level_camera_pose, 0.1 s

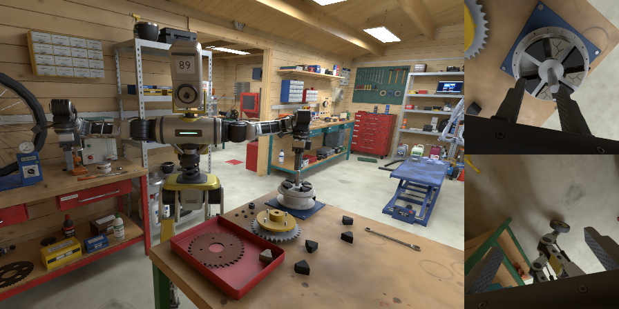R -616 287 890, 0 100 -1, -58 0 82, 110. L 292 307 995, 0 100 -1, 39 1 92, 42. Base. Camera 500, 1 26 97, 100 -3 0
R346572472500600499442500582110 L573577499500600499539501592042 B500500500

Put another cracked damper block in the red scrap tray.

L578576511500600500539500592042
